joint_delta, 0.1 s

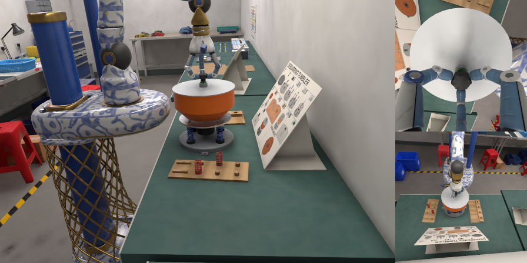R joints 7 1 5 128 0 52 -160, 376 -13 252, 0 0 -100, -93 38 0, 34, tips 0 -25 133, 22 13 133, -21 12 132. Torso joints 581. Base. Camera 449 -1065 506, -9 91 -40, 100 7 -6

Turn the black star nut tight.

R498501498500501500623499t500498500i500500501m503498500 B500500500
